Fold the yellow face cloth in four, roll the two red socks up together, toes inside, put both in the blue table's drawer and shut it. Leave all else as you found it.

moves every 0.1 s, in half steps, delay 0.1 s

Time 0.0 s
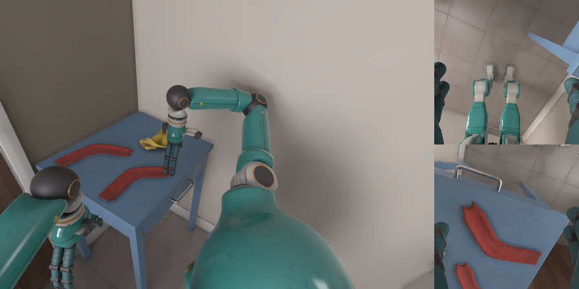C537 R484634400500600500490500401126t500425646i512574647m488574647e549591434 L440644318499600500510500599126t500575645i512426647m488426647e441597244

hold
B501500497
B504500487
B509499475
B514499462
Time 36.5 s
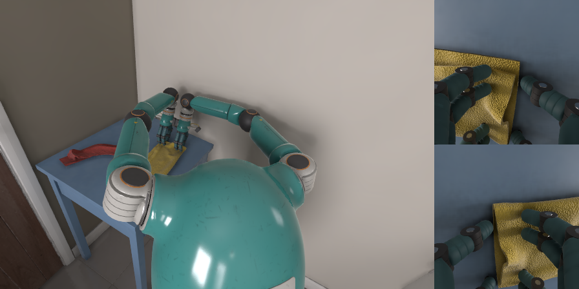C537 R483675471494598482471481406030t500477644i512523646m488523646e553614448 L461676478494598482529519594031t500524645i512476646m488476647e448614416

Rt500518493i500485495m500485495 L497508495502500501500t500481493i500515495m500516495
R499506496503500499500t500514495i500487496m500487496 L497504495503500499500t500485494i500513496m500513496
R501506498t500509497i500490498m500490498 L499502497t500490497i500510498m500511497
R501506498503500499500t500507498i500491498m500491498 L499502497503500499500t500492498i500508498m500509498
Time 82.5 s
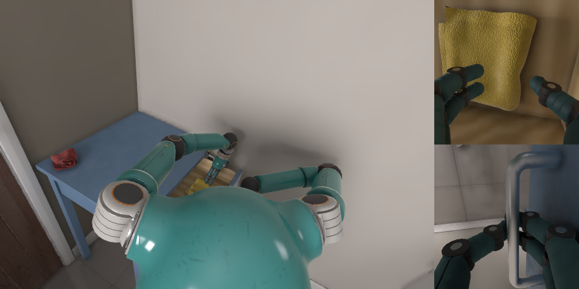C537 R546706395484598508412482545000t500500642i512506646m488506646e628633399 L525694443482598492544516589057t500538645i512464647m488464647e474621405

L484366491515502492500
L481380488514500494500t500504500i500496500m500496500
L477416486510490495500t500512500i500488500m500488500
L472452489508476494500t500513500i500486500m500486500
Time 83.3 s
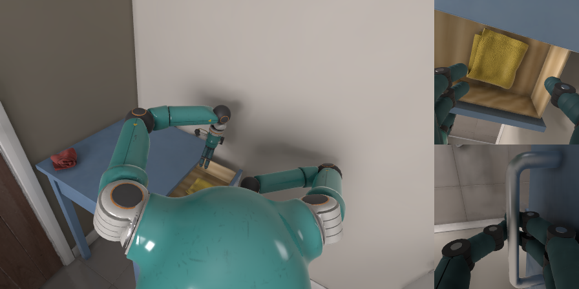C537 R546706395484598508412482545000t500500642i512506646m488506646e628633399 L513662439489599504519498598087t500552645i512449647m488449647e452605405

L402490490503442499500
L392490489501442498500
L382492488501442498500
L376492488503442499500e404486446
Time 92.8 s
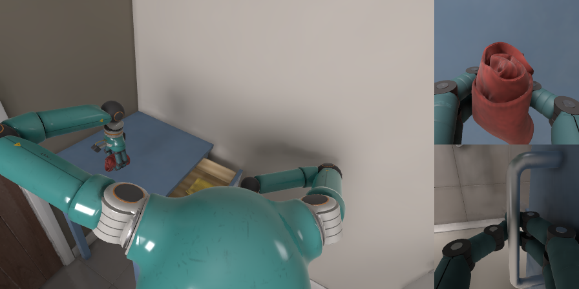C537 R547706395484598508412483545000t500501642i512506646m488506646e628633399 L432660408492600499426495567009t500512644i512486646m488486646e391595353

L620498471496562501500
L616498472497562501500
L610500472497564501500
L605500472496564501500
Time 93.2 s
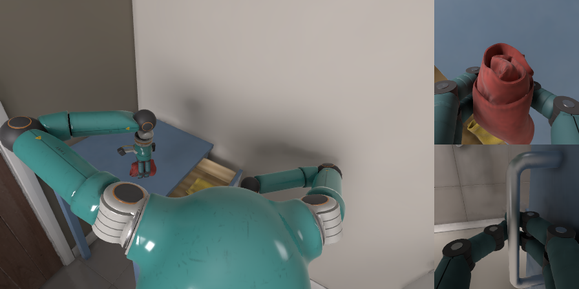C537 R547706395485598508412483545000t500501642i512506646m488506646e628633399 L455660403490599500459495591008t500512644i512486646m488486646e397598366

L599498473495562503500e563510581
L590498474497562503500e565508573
L579500477497564501500e563506560
Rt500513492 L567502479496562501500
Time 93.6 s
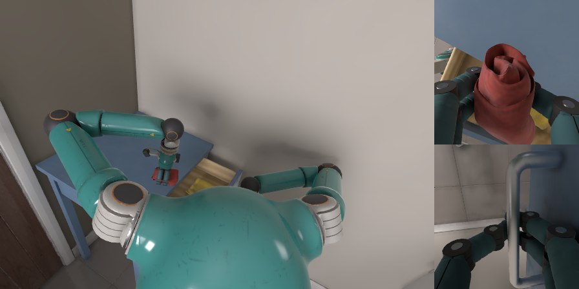C537 R547706395484598508412483545000t500501643i512506646m488506646e628633399 L476660398488599503506498600008t500511644i512486646m488486646e410601383

L554506481496550501500
L543516482493536502500i500506499
L537548482490520505500
L533588483487504507500t500494498
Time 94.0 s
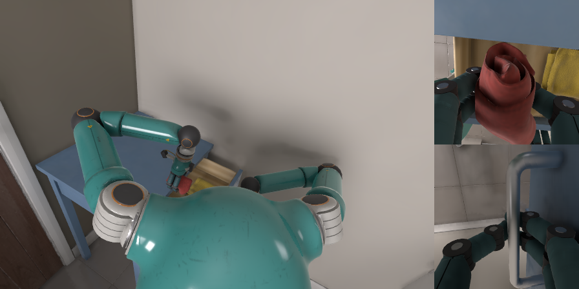C537 R547706395485598508412483545000t500501642i512506646m488506646e628633399 L490663394488599503545503589008t500511644i512487646m488486646e424606394

L530620486486498506500i500506498m500505499
L527636488486498506500e539586515
L523632486487498507500
L520618490488498505500t500493497
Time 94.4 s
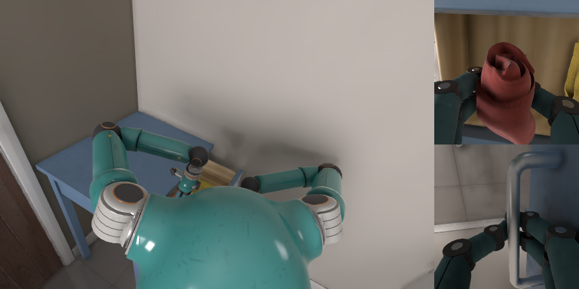C537 R547706395485598508412483545000t500501642i512506646m488506646e628633399 L495686391483598493544514589008t500511644i512487646m488486646e431620398

L516590497490498505500m500506498
L514562502492498504500
L515542513495500503500
L512532521495500503500t500494498
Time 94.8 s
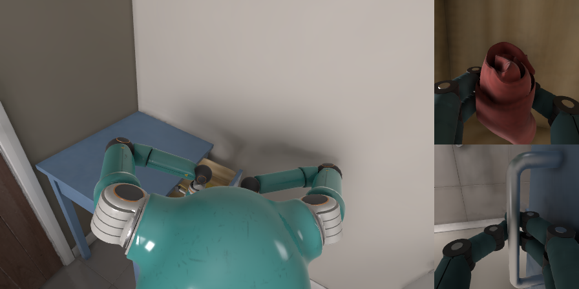C537 R547706395485598508412483545000t500501642i512506646m488506646e628633399 L498707390479596484542523588007t500511644i512487646m488486646e438634398

L510524522
L509516519497500501500m500505498
L507508513497500501500t500501499i500499499m500499499
L506502508t500517502i500485501m500485501
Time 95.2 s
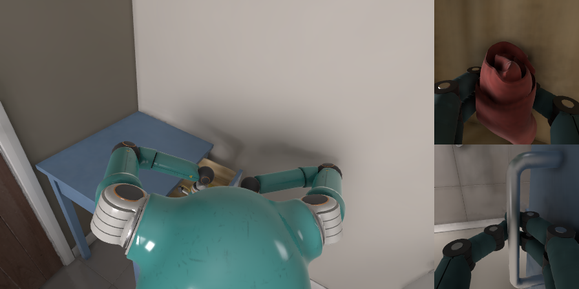C537 R547706395485598508412483545000t500501642i512506646m488506646e628633399 L500712395477596481541527587007t500511644i512487646m488486646e442637398

L503498505t500529501i500475500m500475500
L501498503t500529501i500475500m500475500
L501500503t500528500i500484499m500484499
Ri500482491 Lt500524500m500493500
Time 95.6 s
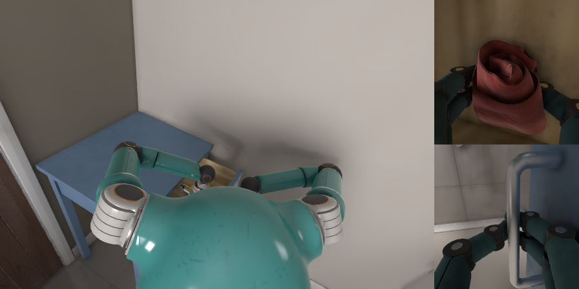C537 R547706395485598508412483545000t500501642i512506646m488506646e628633399 L501712396477595481541527587051t500531644i512463647m488463647e443636399

L499504502t500521500i500498500
Lt500518500
L500504500t500515500
L499504502
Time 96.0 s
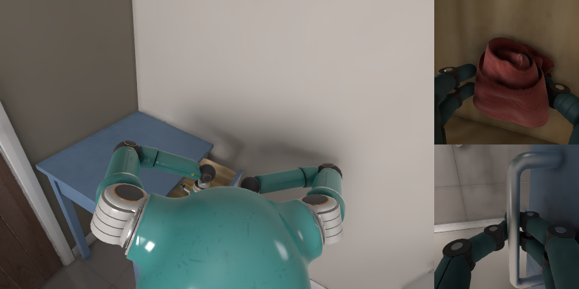C537 R547706395484598508412483545000t500501642i512506646m488506646e628633399 L502711396478596482542527587068t500543644i512459647m488459647e443636399

L499504502t500507501
L501502503t500495502i500503500m500503500
L501502503t500489501i500506499m500506499
L501498503t500487500i500507499m500507499
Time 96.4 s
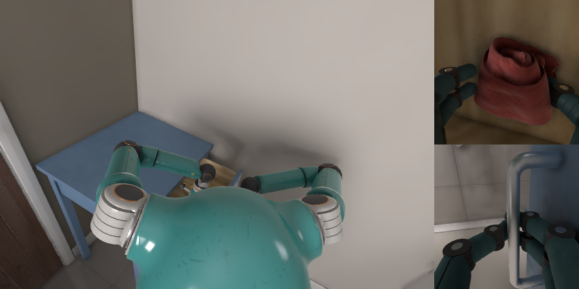C537 R547706395484598508412483545000t500501642i512506646m488506646e628633399 L502711397478596482542526587069t500546645i512460647m488460647e444636399

L503482505503500499500t500491500
L506462508509502497500t500495500i500503500m500503500
L505442510512502495500t500501500i500500501m500500501
L506426508513502493500t500506501i500494501m500495501
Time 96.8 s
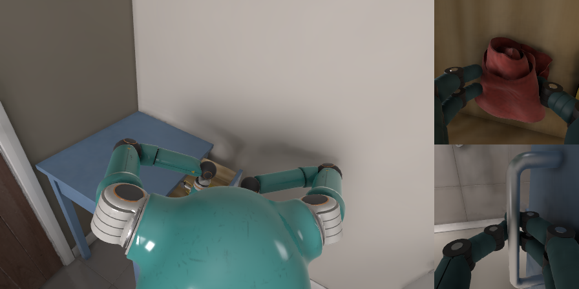C537 R547706395484598508412483545000t500501642i512506646m488506646e628633399 L502707398479596485542523588053t500535645i512466646m488465646e443633399

L501412503513500493500t500509500i500491500m500491500
L497404495513502493500t500508500i500491500m500492500
L497394491513502493500e479432502
L495390488513502493500e479426500
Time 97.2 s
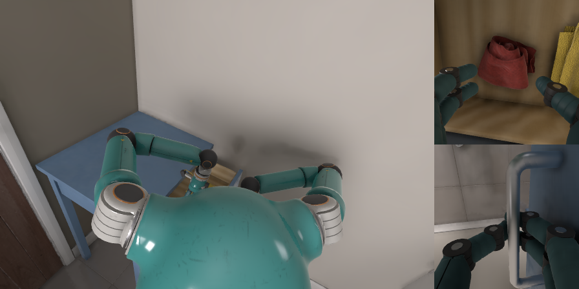C537 R547706395484598508412483545000t500501642i512506646m488506646e628633399 L503689399484599494544512589067t500543645i512459646m488459647e439623400

L495400488513502493500i500499500
L495422490512502495500
L497454495507500498500
L501484498
